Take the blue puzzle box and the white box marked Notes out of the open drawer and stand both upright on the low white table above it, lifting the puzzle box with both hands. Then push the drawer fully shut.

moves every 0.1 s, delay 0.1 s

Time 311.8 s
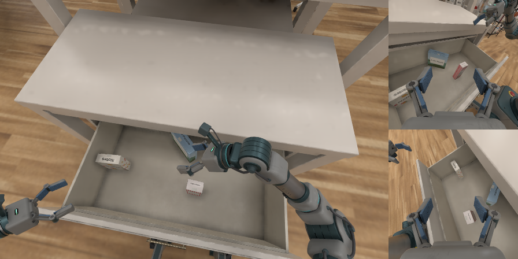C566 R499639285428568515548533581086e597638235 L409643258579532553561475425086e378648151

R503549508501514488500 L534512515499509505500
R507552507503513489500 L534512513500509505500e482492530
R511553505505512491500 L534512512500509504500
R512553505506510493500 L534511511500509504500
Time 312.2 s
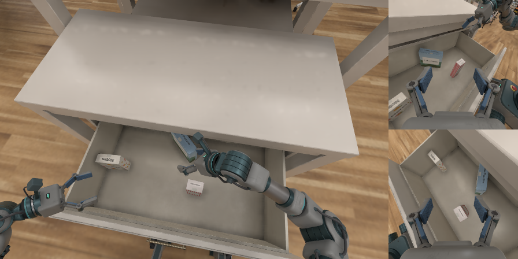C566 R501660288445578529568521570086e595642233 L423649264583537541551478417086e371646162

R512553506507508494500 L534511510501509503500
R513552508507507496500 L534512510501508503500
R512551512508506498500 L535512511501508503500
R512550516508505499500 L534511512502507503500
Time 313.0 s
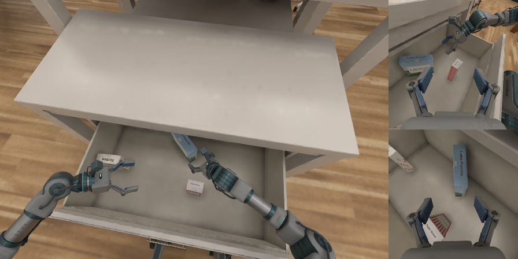C566 R510705301458573553580503560086e594659219 L452661276587543522532484407086e363641192

R499529517504501500500e482509502 L516509507501502502500
R495520512e483505505 L513507504501502501500
R496509506 L507503502500501501500
R499501502
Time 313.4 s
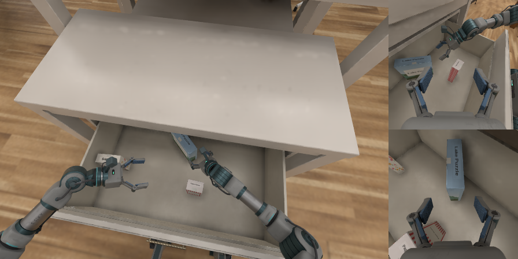C566 R509717307458571557580500560086e587663219 L458666279587545519529485405086e366644201

hold
hold
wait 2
R500497499 L500497499
hold
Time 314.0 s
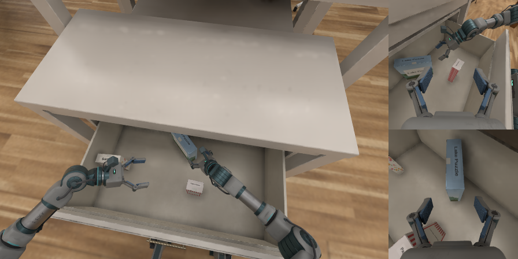C566 R509717308458571557580500559086e586663220 L458666279587545519529485406086e366644202

L500497498
hold
hold
hold
R496509508
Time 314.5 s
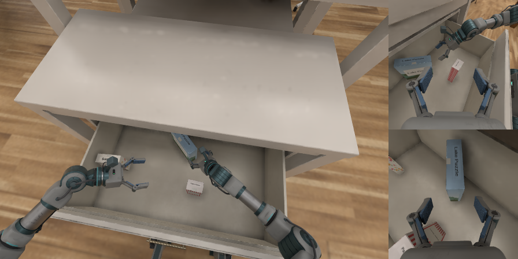C566 R509717308458571557580500559086e586663220 L458665279587545519529485406086e366644201

R492520516
R487527521500501501500
R485529522
R486526520
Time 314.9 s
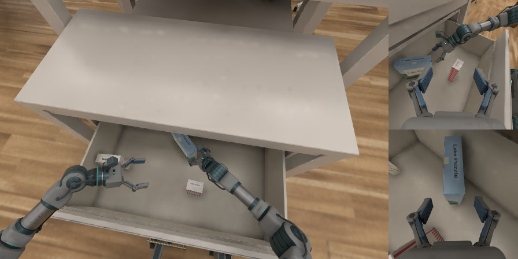C566 R506725314458571557581500559086e578664224 L458666279587546519529485406086e366644201

R488521517
R490515513
R493510509
R497504504
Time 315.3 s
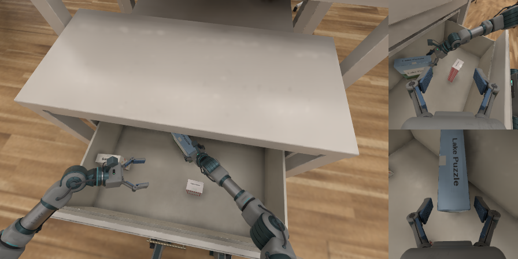C566 R500736322458571557581501559086e563662230 L458665279587546519529485406086e366644201

hold
hold
R500497498500500500466
hold
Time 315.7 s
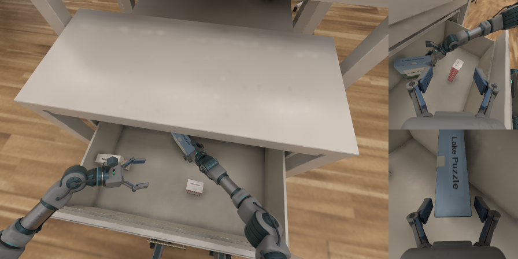C566 R499737323458571557581501559086e560661231 L458665279587545519529485406086e366644201

hold
hold
hold
hold
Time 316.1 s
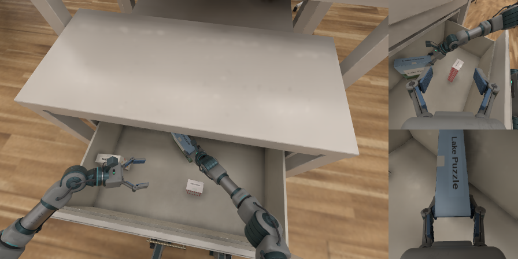C566 R499737323458571557581501559054e560661231 L458665279587545519529485406086e366644201

R500497498501500500496
hold
hold
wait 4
R500494497499500499500
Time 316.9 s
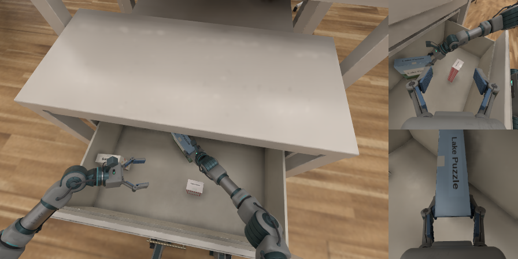C566 R499737323458570557581500559054e560661231 L458665279587545519529485406086e366644201

R501492495497500498500
R506492486498499498500
R513494476500497499500
R518497469500496501500 L501498499
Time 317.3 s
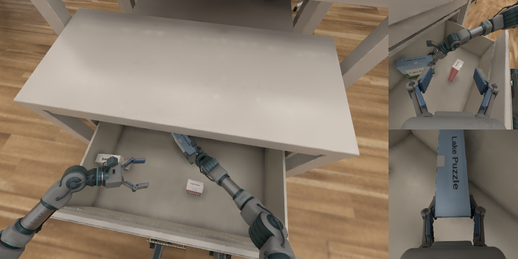C566 R502736319460573555580499559054e563661230 L458665278587545519529485406086e366644201

R521495468500495501500 L503499500
R524496469500494501500e538498487 L512503504500502501500
R525496472500492500500 L523507508500504502500
R527498474501491500500 L534512513500505503500
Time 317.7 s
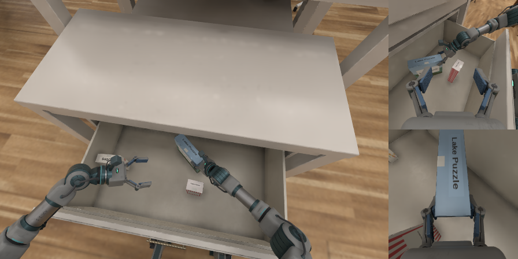C566 R511735306455573551575500566054e580664222 L462667280587546518527485405086e367645204

R528498475501491500500 L541516515500506504500
R530497477500491501500 L545517515500507504500
R531496480500490500500 L546517513500508505500
R533497482501489500500 L546519512501508506500
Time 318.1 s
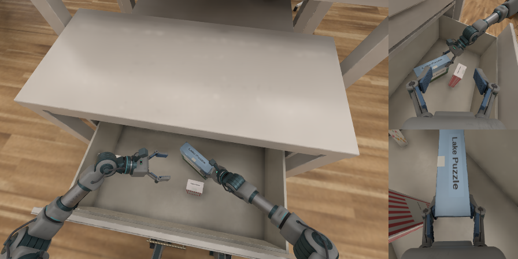C566 R523736296448573545566501576054e595658218 L479674287586550509518485403086e380656218

R535498484501489500500 L545521512503507507500
R538497487500489499500 L544524511504507507500
R537497490500488499500 L542527510504507507500
R536497492501487500500 L539531508505507508500
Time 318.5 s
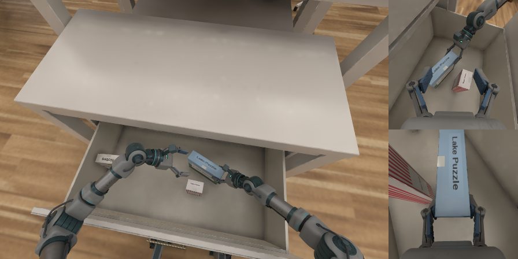C566 R537736290441573534551501586054e606650217 L498685293581558500508490401086e398662232

R535497494501487500500 L536534506506506507500
R534496497501488500500 L533537504506506506500
R532497499501489500500 L531539503505505506500
R529498500501490499500 L525538502504504505500
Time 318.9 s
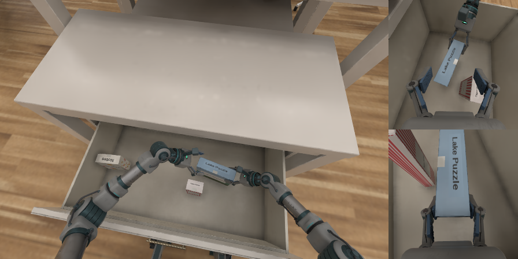C566 R552735288435573522533501594054e608652211 L513701296575566497498497400086e414665240

R525498501501490499500 L519535501503503503500
R519499501501493501500 L512529499
R512501500502497502500 L507522498
R506501499 L503512498
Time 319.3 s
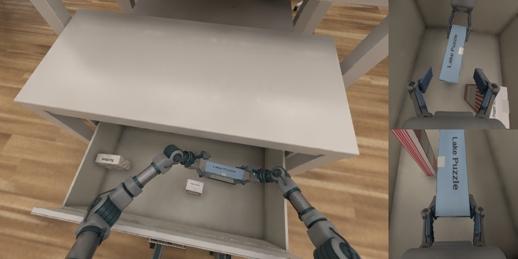C566 R561736288431571514521501598054e606652213 L521715297572569496494500400086e425667242

R503501499501500500500
hold
hold
L499498500
hold
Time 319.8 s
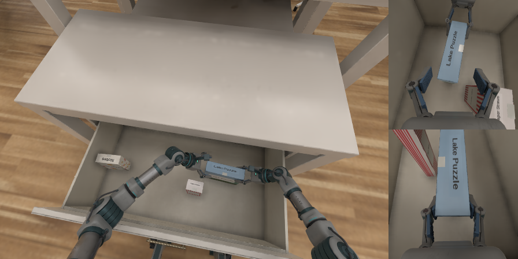C566 R562736289430570514521501598054e605653214 L522718297572569496495500400086e427668241

L499498501
hold
hold
hold
L502504501501504501500
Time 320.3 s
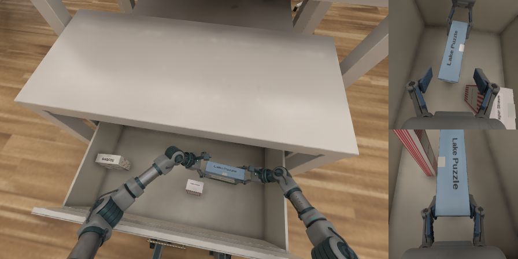C566 R562736289430570514521501598054e605653214 L522718297572569496495500400086e427668241

L504512502501509502500
L507521503500511502500
L507526504500511501500
L505526502500507501500
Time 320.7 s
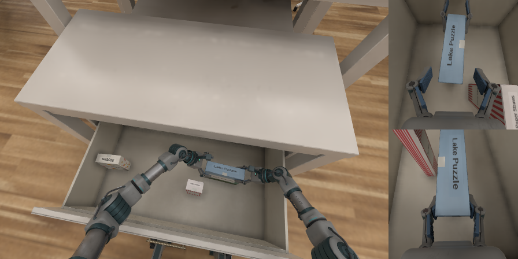C566 R562736289430570514521501598054e605653214 L524725298570570487482500402086e434666244

L503524501501502501500
L502519501
L501513500
L500506500
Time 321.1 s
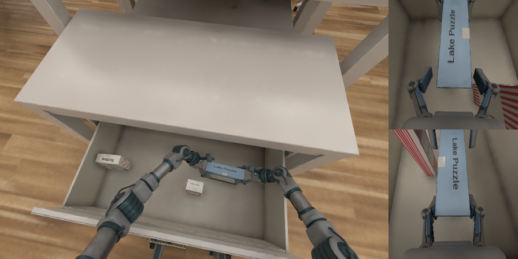C566 R562736289430570514521501598054e605653214 L525736299569571484478500403086e446664246

hold
hold
L500498499500500500466
hold
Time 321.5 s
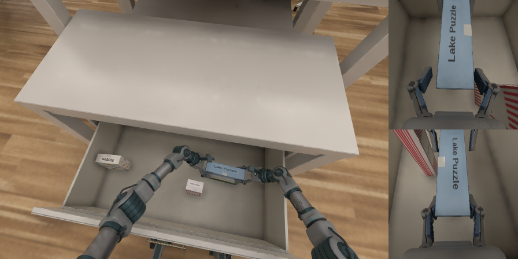C566 R562736289430570514521501598054e605653214 L526737299569571485478500402086e448664246

hold
L499497499
hold
hold
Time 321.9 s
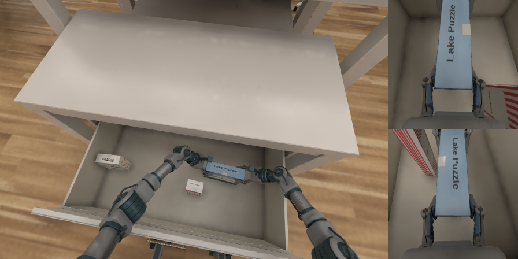C566 R562736289430570514521501598054e605653214 L526737299569571485478500402054e448664246

L499497499500500500497
hold
hold
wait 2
R499491496501499499500 L498488498500499500500
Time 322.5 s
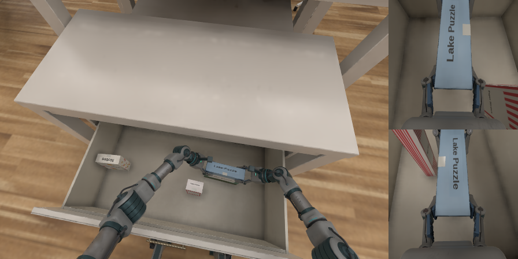C566 R562736289430570514521501598054e605653214 L526737299569571485478500403054e448664246

R498480495501498499500 L497477495500498500500
R496465493501496500500 L495464491500497499500
R495456490500494500500 L493455486500496499500
R494450489500494500500e521476496 L491450484499495499500e464504493
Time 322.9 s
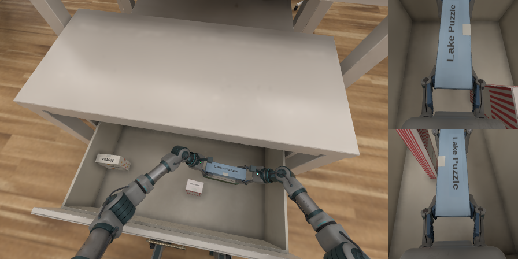C566 R561727286430570513519500598054e611649211 L524727296569572488481501402054e438666244

R493446489500494500500e519474497 L491446485499495499500e469501495
R493445491500495500500e516476498 L491444487499497499500
R493444493500495501500e513478498 L491444491499498499500
R493444496e510480500 L492444495499498499500
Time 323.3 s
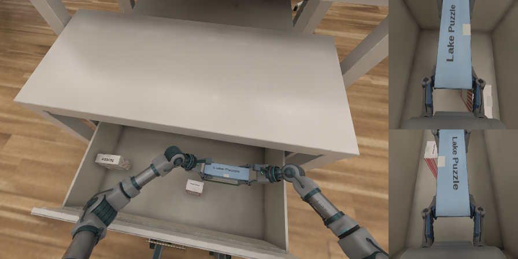C566 R558704283430571509513500599054e621637208 L521705290569572492488501401054e422666242

R493444498e508480501 L492443499
R493443500e506481503 L492442502
R493443501e505482504 L492443504
R493444502e503482506 L492444505499501499500
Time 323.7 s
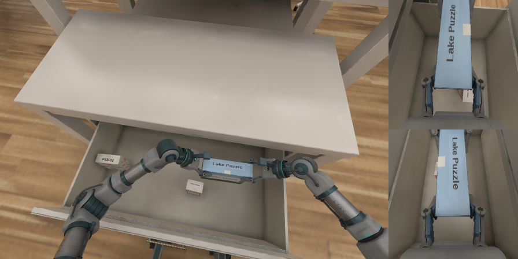C566 R556681283430571507511501599054e626627207 L518682289570571493489501401054e417660247

R493444502e502482507 L492443506
R493443502501499500500 L492441506
R493444501 L492443505
R492444501 L492443505500500500500
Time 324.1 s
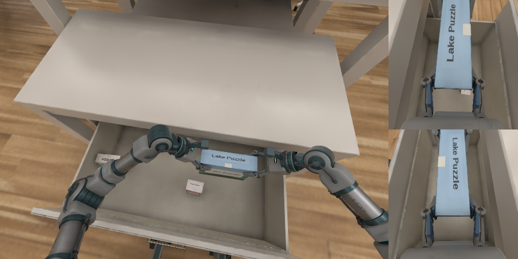C566 R553658284430571508513501599054e628618208 L515658291570571492487501401054e415652254

R491444501 L491442505
R491444501501498501500 L490442505
R490444501e494481515 L490443505
R489444502501498501500e492479517 L488443507
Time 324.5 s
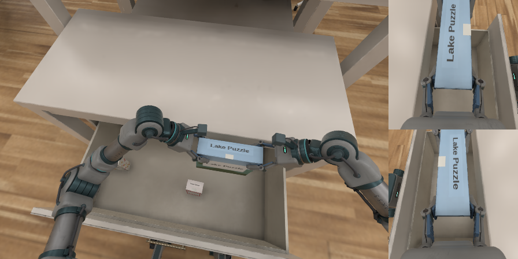C566 R550635285430571509513501599054e627611211 L512635292569571491486501401054e416641261

R487444504501499501500e490480519 L487443509500500499500
R486446509e486481523 L486445515
R485449515501499501500 L485448521500500500500
R485456525 L485456531
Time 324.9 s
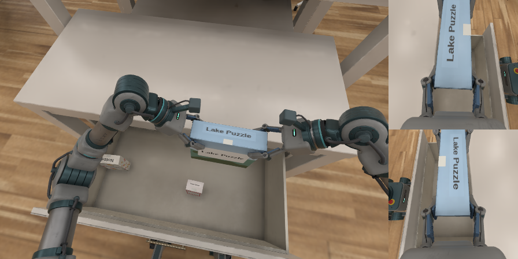C566 R545612289430571510515501599054e624601218 L507613296569571489484501401054e418627267

R486464535501499501500 L486464540500499499500
R488477545 L489477549
R491487549 L491487553
R494496550 L494496552
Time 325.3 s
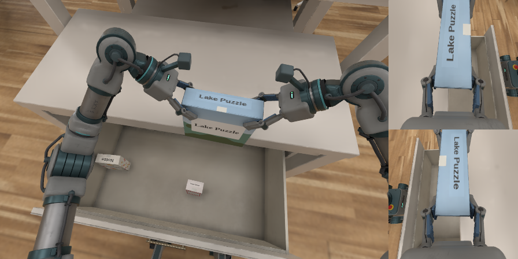C566 R540600306430571510516501599055e612593232 L502601314569571487482500402054e423613272

R496501547 L496500549
R498505540 L499504542
R500506532502499500500 L501506534501497500508
R501506523 L501506524501497501506
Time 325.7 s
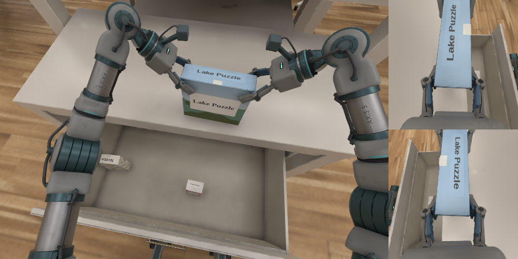C566 R539602325430571510515501599056e594589244 L501602333570571487482500402055e434601274

R501506515 L501504516
R500506507 L501504507
R500506500 L500504500
R499505496 L499505497
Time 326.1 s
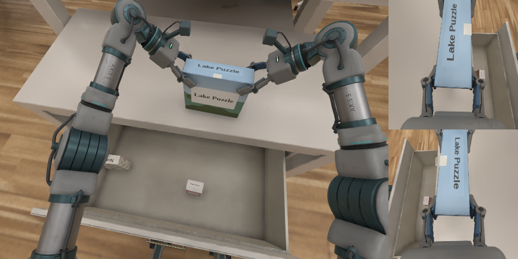C566 R540605332430570510515500599055e584588248 L502606340569571488483501401055e442593273

R499505496 L500503497
R499504496 L500502497
R499503496 L500501497
L500501497
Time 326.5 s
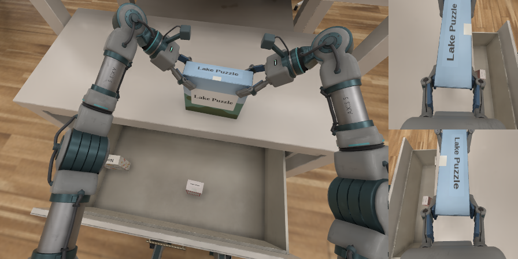C566 R540607332430571511515500599055e585590248 L502608340569571489483501401055e441596274

hold
hold
R500498497500500500500 L499499497500500500500
hold
hold
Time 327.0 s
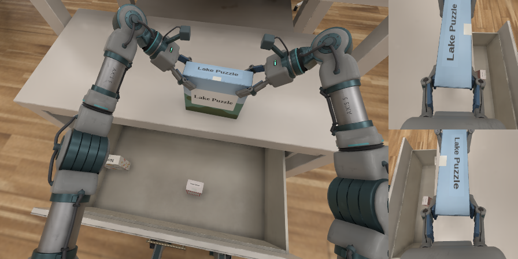C566 R540608332430571511516500599055e585590248 L502608340570571489483501401055e440596274

hold
R500497497500500500500 L499498496500500500500
hold
hold
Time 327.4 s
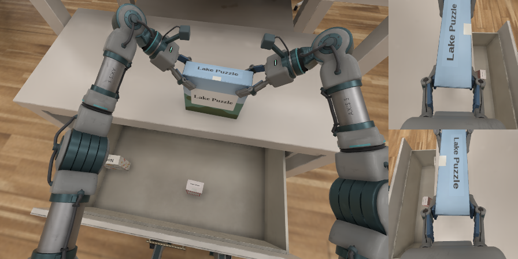C566 R540607332430571512517500599055e586590248 L502608340570571489483501401054e440596274

hold
R499499497500500500540 L499498497500500500540
R499499497500500500540 L499498497500500500540
R499498497500499500540 L500498496500500500540
R500499497500499500532 L500499496500500500534
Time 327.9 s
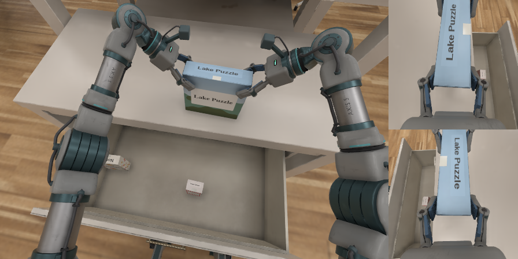C566 R540607332430571512517500599072e586590248 L502608340570571489483501401070e440596274

hold
hold
R500498497501500500500 L498496497
R505494496502498500500 L490490500502498500500
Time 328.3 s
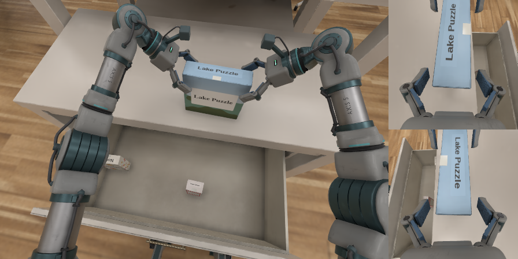C566 R540607332430570511516500599096e585590248 L502608340569571489483501401096e440596274

R513489495503498499500 L481482503504497500500
R521482493506500499500 L470473507504494500500
R528479490509501499500 L465468511504490500500
R533485484511503500500 L464470514501485501500
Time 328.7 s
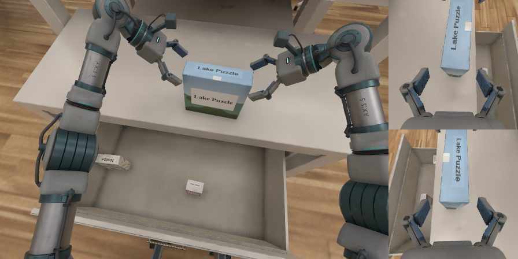C566 R547602331431570515515493599096e589588246 L492599343570571497490506401096e436593274

R533495478512504500500 L466474515499482501500
R531507473512506500500 L468478513498481501500
R525515470512507501500 L469479511498481501500
R519521468511506501500 L469481510497481500500
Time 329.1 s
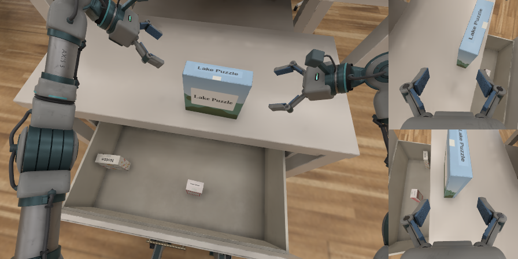C566 R560602322433566533522475594096e611594233 L477589350567573514516504401096e428587272

R514524468510506501460 L469483509497481500490
R510527468509506501460 L468486507497481500500
R507528468509506502460 L469487504497482500500
R504529470508506502460 L469489502497482499500
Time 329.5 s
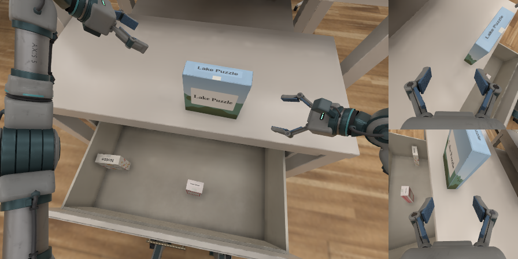C566 R566614309436559549531461587072e627604213 L464583355562574528543498410086e421583271

R503531471508506503460 L470491500497481499500
R502532472509507503460 L470496497496481500500
R502532473509507504470 L471499494496482500500
R502530474510507505500 L473503491497482500500
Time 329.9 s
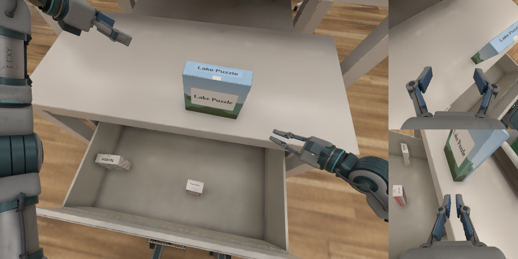C566 R568628297440549563542452577001e635610193 L451580355552575540566493425086e411585269

R503529474511507506500 L474506488497482501500
R504528472511506507500 L476511485496482501500e479519493
R504525472510505507500 L479512484497483501500
R501516481506503504500 L487510489498489501500
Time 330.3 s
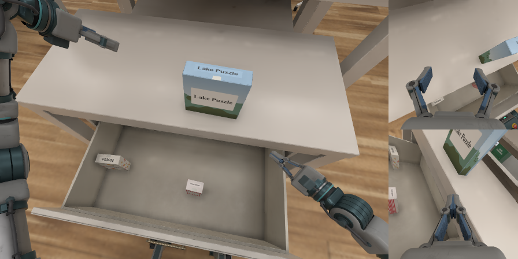C566 R570641285443533576554445564000e638610176 L440584350539578549584491447086e400591265

R499506490503501502500 L493504493499495501500
R499502494 L497503496499497500500
R499502494501500500500 L497503496499498500500
R499502495501500500500 L497502496499498500500
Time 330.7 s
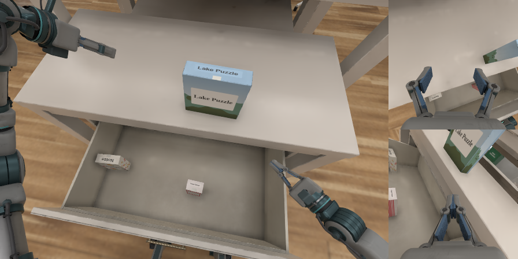C566 R571645281444528578556444560000e639609170 L437587347534579551589491455086e395595263

R499502495501500501500 L497502495499498501500
R498502495501500501500e499507499 L497502495499497501500
R497502495501500501500e498513497 L497502496500497500500
R499503494501500501500e497517494 L497502497500497500500
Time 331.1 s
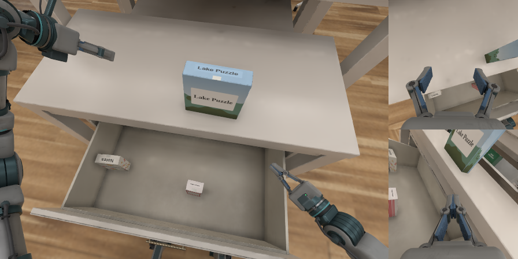C566 R570646278444526579557443559000e639609168 L436588345531580552591491458086e393596261

R501502493e497518491 L497501496
R501502493501500501500e496518492 L497502495499498500500
R501502494502500501500e496518493 L497503496499497500500
R501502494e496518492 L496503496500497501500
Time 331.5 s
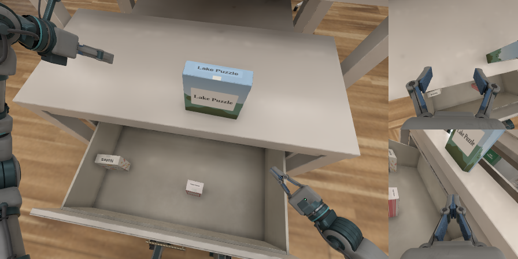C566 R571647276444524579558443558000e638613165 L435589344530580552592491462086e392597260

R501504489502499501500e493522485 L495505493500495501500
R501507484502499502500e491528479 L493509490499493501500
R502510480e488532473 L492512488499492501500
R503511480502500501500e486531473 L492514488499491501500
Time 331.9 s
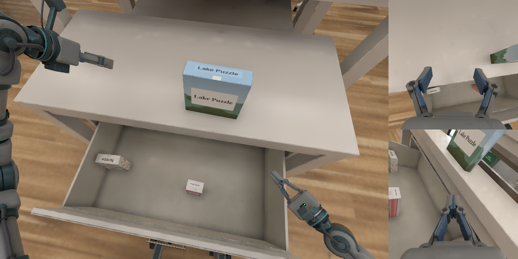C566 R571651272443521579559443557000e636621159 L433593341524581554595492470086e389599259

R502510477502500501500 L490517485498489501500
R501515468501499501500 L486525480498485501500
R502517462499499501500 L483531476498483502500
R501517460498499500500 L483534475498482502500
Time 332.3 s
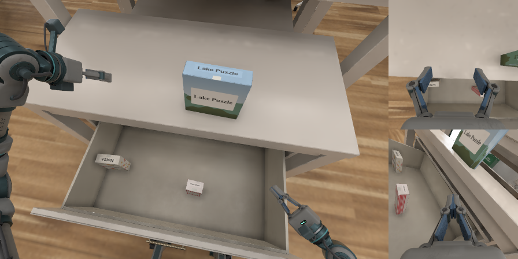C566 R572657260442519579559443557000e628633143 L428603334512582556599493489086e382604254

R501518460497499499500 L483535475499481502500
R501517459496499498500 L483537475499481502500
R501516459495498498500 L483537475499482501500
R501516459494498498500 L483537476499482501500
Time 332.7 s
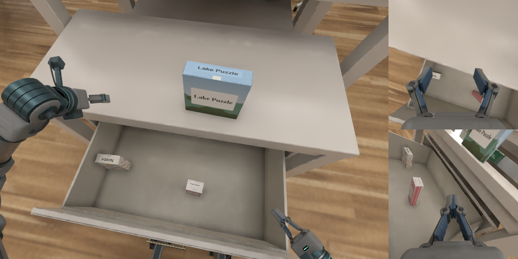C566 R573665243442524578558445560000e616638124 L421619324494583556598496517086e374610245

R501515459493499497500e483482472 L483536477500481501500
R501514459492499496500 L483536478500481501500
R501513458492498496500 L484536479501481500500
R502513458491498495500 L484536480501481500500
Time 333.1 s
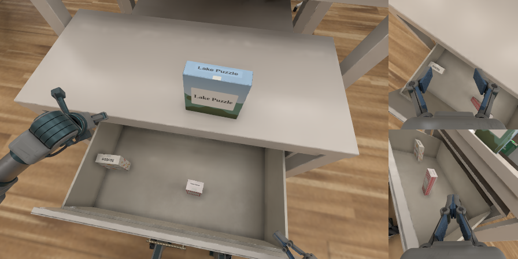C566 R575672225443535574554449567000e606631109 L414636315478582552590496544086e368614237

R503513458490499494500 L485536483501481500500
R502513458490499494500 L485536486501481499500
R502514459490498495500e489471486 L486537489501482499500
R503517460490498495500 L487537493501482499500
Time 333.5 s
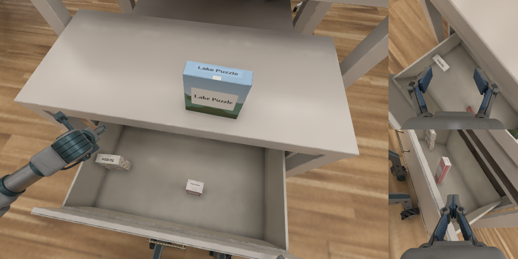C566 R576677207446550567549454574000e597619098 L407653308465582546573494568086e366618232

R504524466491498495500 L489539497501481500500e508515506
R503532476493498496500 L489541500500481500500
R501535487495499498500 L491542502500481500500
R500533495 L492545502500481501500
